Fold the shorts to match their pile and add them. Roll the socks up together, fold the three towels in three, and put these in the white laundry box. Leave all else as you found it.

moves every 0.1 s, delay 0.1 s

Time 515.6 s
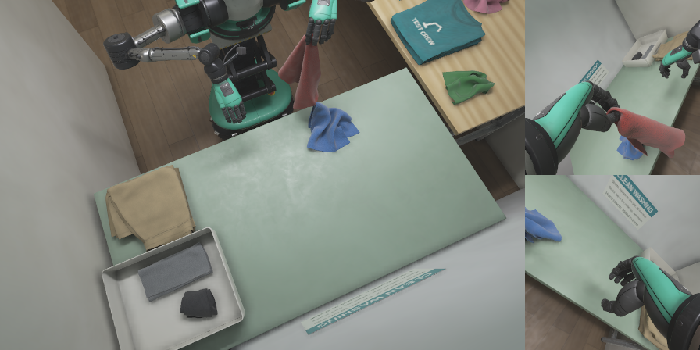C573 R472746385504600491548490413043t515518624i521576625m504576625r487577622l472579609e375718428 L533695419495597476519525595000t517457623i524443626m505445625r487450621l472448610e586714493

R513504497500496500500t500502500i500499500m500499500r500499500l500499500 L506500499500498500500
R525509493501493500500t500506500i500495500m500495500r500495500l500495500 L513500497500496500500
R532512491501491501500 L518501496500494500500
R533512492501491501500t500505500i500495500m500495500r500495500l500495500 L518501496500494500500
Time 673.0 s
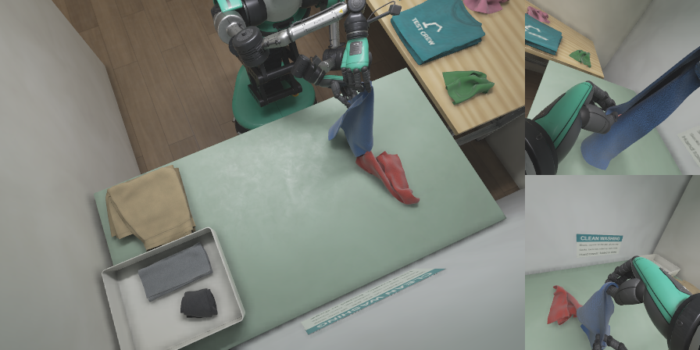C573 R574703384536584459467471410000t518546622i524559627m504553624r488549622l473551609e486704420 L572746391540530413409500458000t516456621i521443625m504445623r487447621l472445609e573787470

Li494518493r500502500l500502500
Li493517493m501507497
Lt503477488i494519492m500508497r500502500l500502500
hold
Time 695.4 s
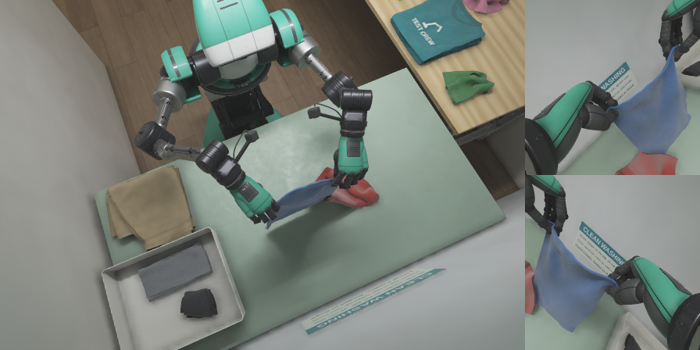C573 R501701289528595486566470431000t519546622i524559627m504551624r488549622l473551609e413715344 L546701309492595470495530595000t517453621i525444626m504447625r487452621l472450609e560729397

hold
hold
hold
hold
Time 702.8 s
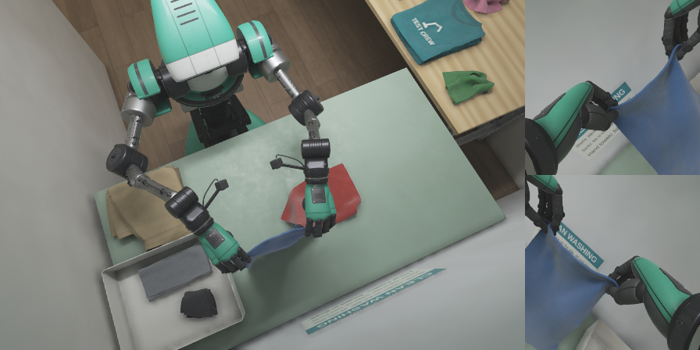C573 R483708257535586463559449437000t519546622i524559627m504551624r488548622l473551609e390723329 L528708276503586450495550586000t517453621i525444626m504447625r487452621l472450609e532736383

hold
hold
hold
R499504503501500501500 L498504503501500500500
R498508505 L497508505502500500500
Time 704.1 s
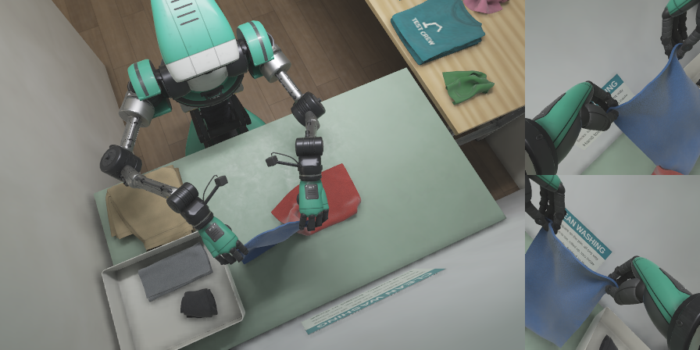C573 R480718263530590467561456434000t519546622i524559627m504551624r488548622l473551609e383726329 L525718282503589455495545589000t517453621i525444626m504447625r487452621l472450609e535744386

R493515515503500503500 L492514515504500500500
R493514515503499503500 L492514515504500501500
R492514515503500503500 L493514515504500501500
R493514516503500502500 L493514515504500500500
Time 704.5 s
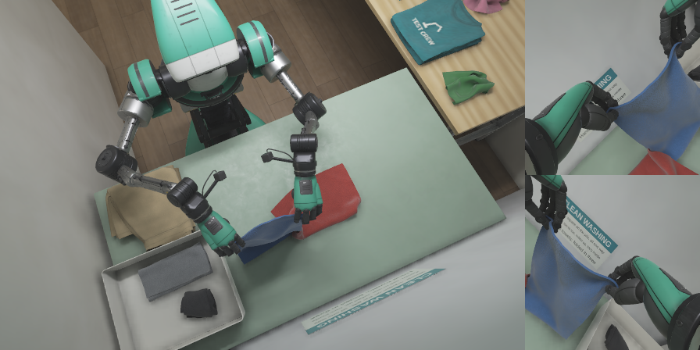C573 R477723268527591470562460433000t519546622i524559627m504551624r488548622l473551609e378728329 L522723287502591459495541591000t517453621i525444626m504447625r487452621l472450609e537749388

R493515516503500502500 L492514515504500500500
R493514515503500503500 L492514515504500500500
R493513514503500503500 L493513514504500500500e506506507
R494513514 L494513514504500500500
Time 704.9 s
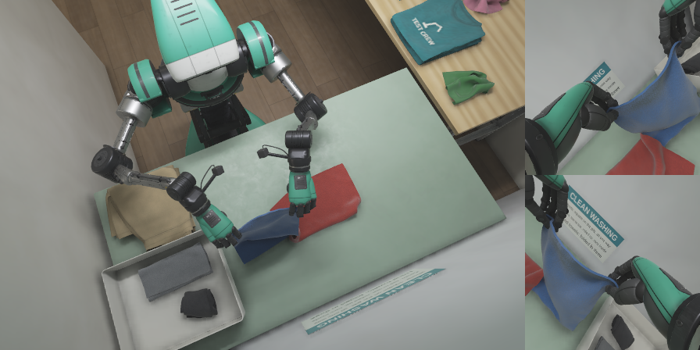C573 R474730275524594474564465431000t519546622i524559627m504551624r488548622l473551609e374731330 L519730294502593465495535593000t517453621i525444626m504447625r487452621l472450609e538753390

R494513513502500502500 L494513514504500500500
R494513513503500503500 L493513513503501500500
R493513513503500503500 L493513513503501501500
R494513514503499502500e490501503 L494512513503500501500
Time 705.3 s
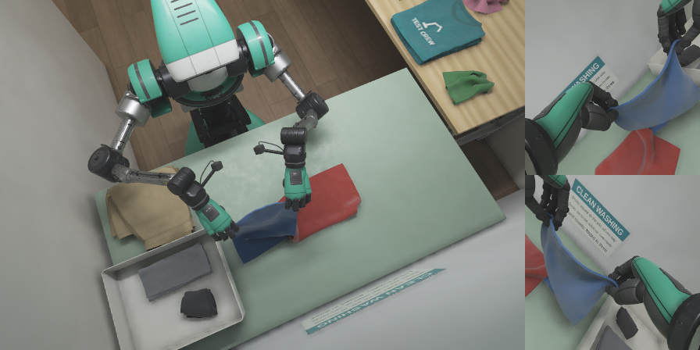C573 R471736280521595477565469430000t519546622i524559627m504551624r488548622l473551609e370733331 L516736300502595469495531595000t517453621i525444626m504447625r487452621l472450609e540757393

R494513514502499502500 L494512513504500500500
R494512513502500502500 L493512513504500500500
R494512513503500502500 L493512513503500500500
R494512513503500502500 L494513513503500500500
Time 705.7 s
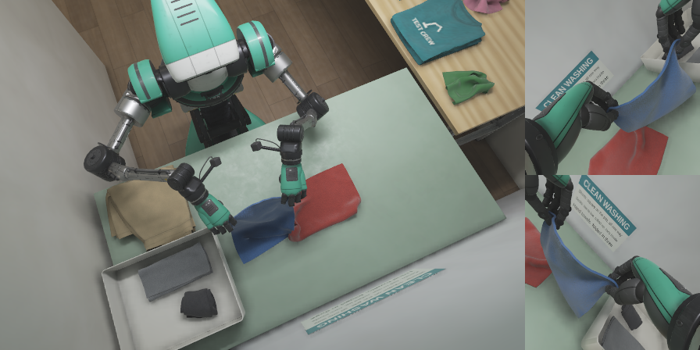C573 R468741286518596480566473430000t519546622i524559627m504551624r488548622l473551609e366734332 L513741305501596473495527596000t517453621i525444626m504447625r487452621l472450609e541760396

R494512514502500502500 L494512513503500500500
R494512513502500502500 L494512513504500500500
R494512513503500503500 L494511513504500500500
R494512513503500503500 L494512513503500500500
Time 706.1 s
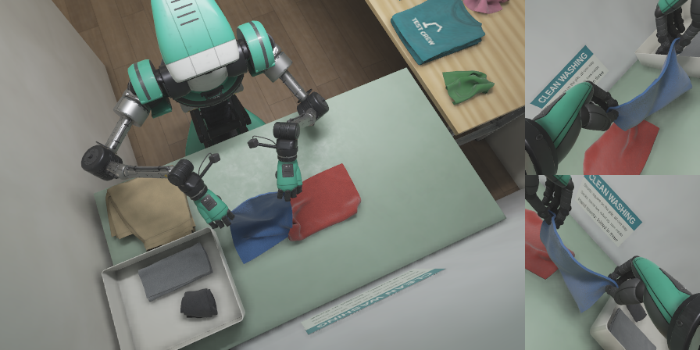C573 R466746291516597483567477429000t519546622i524559627m504551624r488548622l473551609e363735333 L511746311501597477495523597000t517453621i525444626m504447625r487452621l472450609e542763398

R494511513503500502500 L494511513503500500500
R494511513502500502500 L494511513504500500500
R494510513502500503500 L493510513504500500500
R494511513503500503500 L493511513504500500500
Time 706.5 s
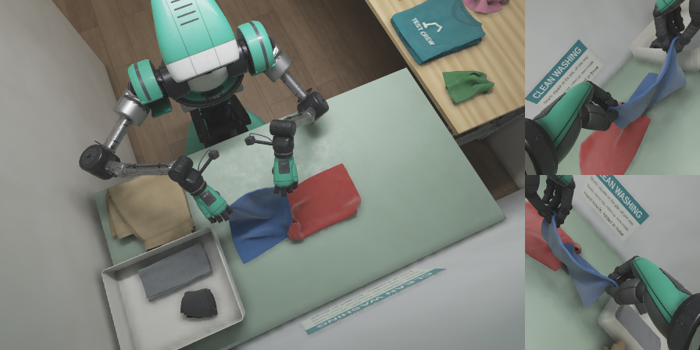C573 R463751297513598486567482428000t519546622i524559627m504551624r488548622l473551609e360736335 L508751316501598482494518598000t517453621i525444626m504447625r487452621l472450609e543766400

R494511513503500502500 L494511513503500500500
R494511514503500502500 L494511513504500500500
R494510514503500503500 L494510513504500501500
R494509513503500503500e494497503 L494510513504500501500
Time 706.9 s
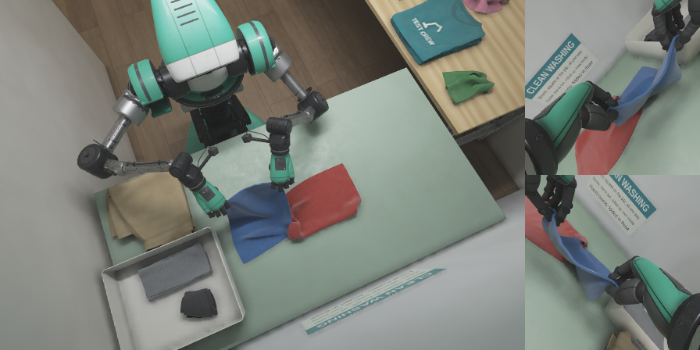C573 R461756302509599490568486428000t519546622i524559627m504551624r488548622l473551609e358737336 L506756321501599486494514599000t517453621i525444626m504447625r487452621l472450609e543769402

R495510513503500502500e494498503 L494510513503500500500
R495508512502500502500 L494508512503501500500
R496506508 L496506508
L499501502501500500500
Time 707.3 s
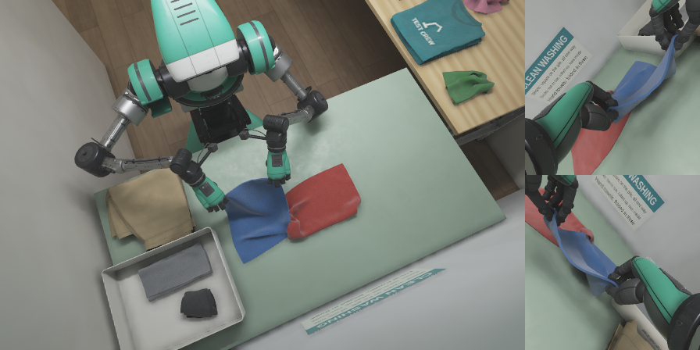C573 R458760308506600494568491427000t519546622i524559627m504551624r488548622l473551609e356737337 L503760327500600491495509599000t517453621i525444626m504447625r487452621l472450609e543771404

R500500501 L500500500
hold
hold
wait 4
B498499500
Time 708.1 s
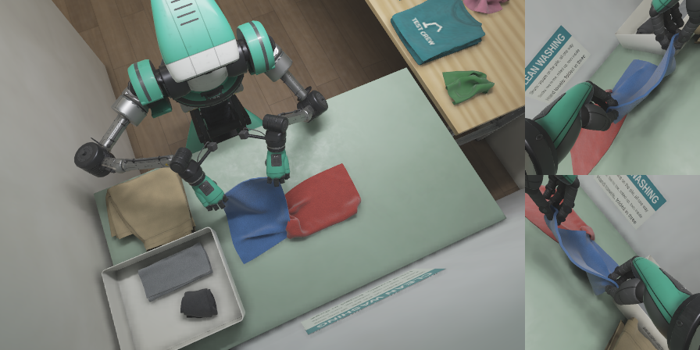C573 R458761308505600494568492427000t519546622i524559627m504551624r488548622l473551609e356737337 L503761327500600492495508600000t517453621i525444626m504447625r487452621l472450609e543771405

B489499500
B474500500
B459500500
B450500501
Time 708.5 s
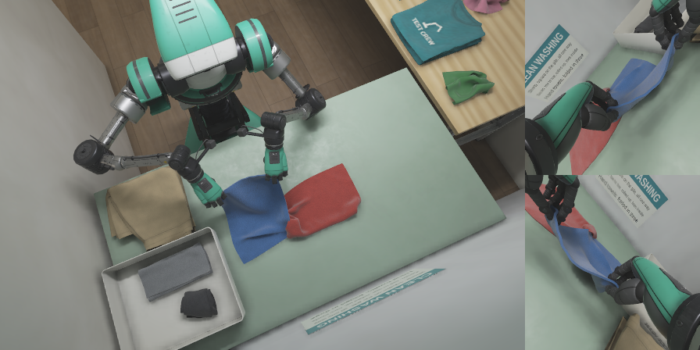C573 R455762313505600495568493427000t519546622i524559627m504551624r488548622l473551609e354737341 L500762332500600492495507600000t517453621i525444626m504447625r487452621l472450609e541771409

B449500501
B456500501
B470499500
hold
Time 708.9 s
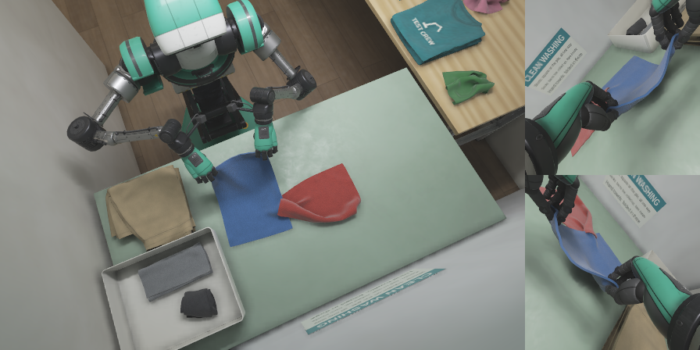C573 R447760333505600493568491427000t519546622i524559627m504551624r488548622l473551609e346737359 L492760352500600491495509599000t517453621i525444626m504447625r487452621l472450609e533771427

hold
R502502496
hold
hold
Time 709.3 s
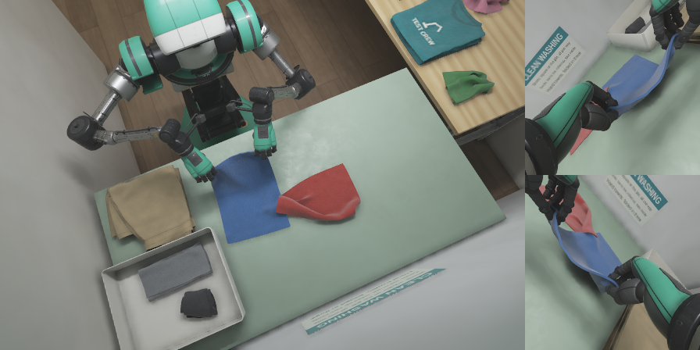C573 R447761333505600494568492427000t519546622i524559627m504551624r488548622l473551609e344737362 L492761352500600492495508600000t517453621i525444626m504447625r487452621l472450609e532771430

hold
hold
hold
hold
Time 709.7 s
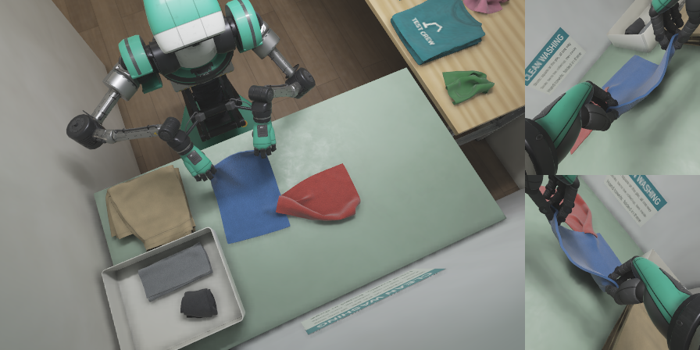C573 R447761334505600494568492427000t519546622i524559627m504551624r488548622l473551609e344737362 L492761353500600492495508600000t517453621i525444626m504447625r487452621l472450609e532771430

hold
hold
hold
hold
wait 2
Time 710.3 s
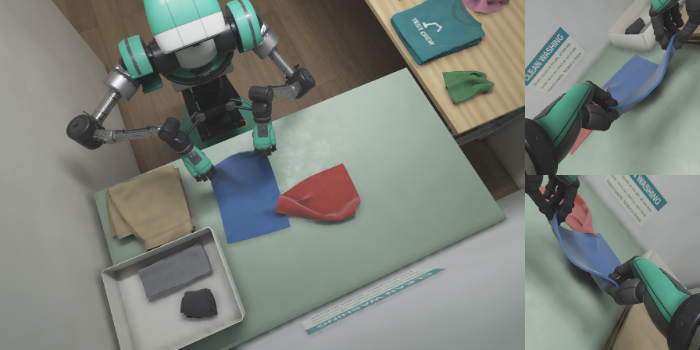C573 R447761334505600494568492427000t519546622i524559627m504551624r488548622l473551609e344737362 L492761353500600492495508600000t517453621i525444626m504447625r487452621l472450609e532771430

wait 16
R502503502501503501500 L504504498501502500500
R503507504502505502500 L508507496503505500500
R504510504503506502500 L510510494504507500500
R504510503503506502500 L509509493504507500500
R503510502503507503500 L508510492504506500500
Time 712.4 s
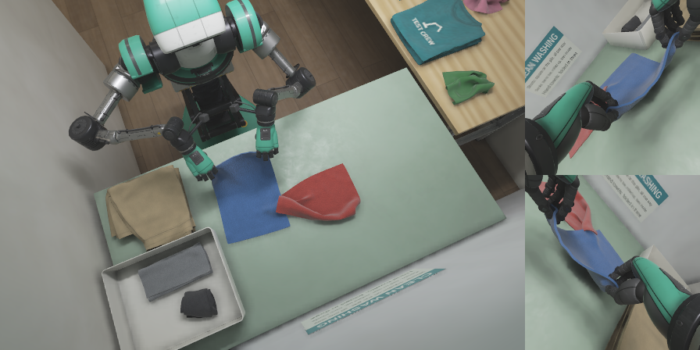C573 R448763335503600496564495424000t519546622i524559627m504551624r488548622l473551609e347738361 L494763351500600495500505600000t517453621i525444626m504447625r487452621l472450609e532771431

R502509500503506503500 L507509492504506500500
R502509498503504502500 L505509491503504499500
R502510496503501502500 L504509491503501499500
R503510494 L504510490503500499500
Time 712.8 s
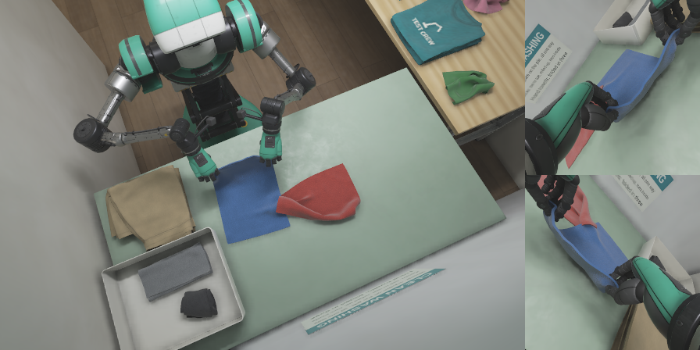C573 R449767335500600500558501419000t519546622i524559627m504551624r488548622l473551609e350738359 L497767348500600500508500600000t517453621i525444626m504447625r487452621l472450609e532771431

R504510490502500501500 L505510490502500500500
R505509488502500501500 L505510489502500500500
R505509486502500502500 L505509489503500500500
R505509487502500502500 L504509489503500500500
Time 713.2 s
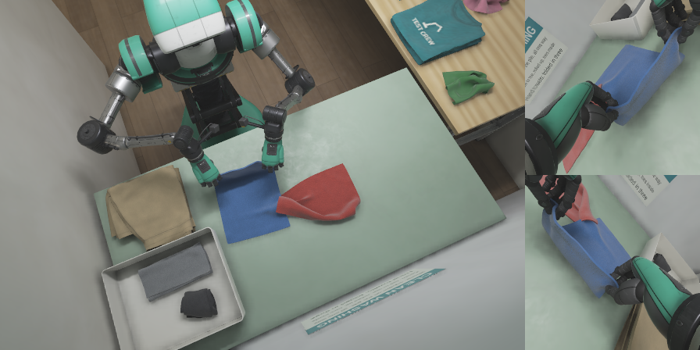C573 R450771332498600503558504419000t519546622i524559627m504551624r488548622l473551609e353740358 L499771345500600504508496600000t517453621i525444626m504447625r487452621l472450609e531771429

R505509487502500501500 L504509489502500500500
R505509488502500501500 L504510489502500499500
R504510488502500501500 L504509489502500499500
R504510488502500502500 L504509488503500500500
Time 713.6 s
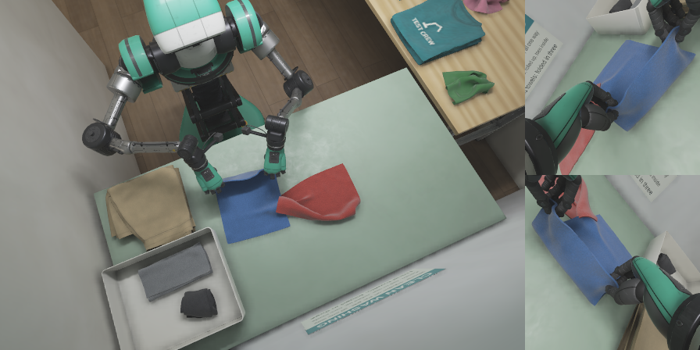C573 R452776326495600507558508419000t519546622i524559627m504551624r488548622l473551609e357741357 L501776340500600508508492599000t517453621i525444626m504447625r487452621l472450609e530770427

R503509488502500502500 L504509488503500500500
R503508488502500501500 L503510488503500499500
R503509488502501501500e507499498 L503509488502500499500
R503509488502501501500 L503508488502500500500
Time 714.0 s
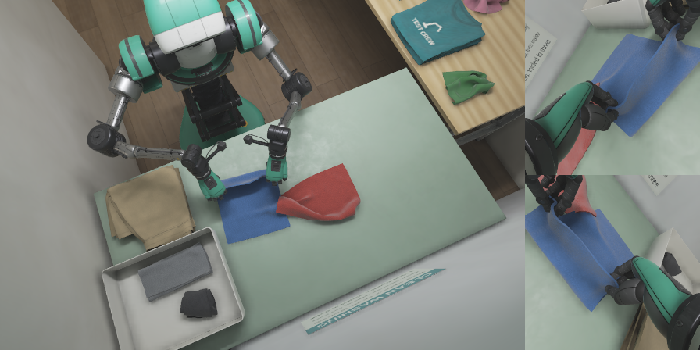C573 R454780321493599510558513419000t519546622i524559627m504551624r488548622l473551609e360743356 L503780335501599513508487599000t517453621i525444626m504447625r487452621l472450609e527769423

R503508488502500502500 L503509489502500500500
R504509489 L503510489503500500500
R503509489502500501500 L503509489503500499500
R503509489502500501500 L502509489502500499500
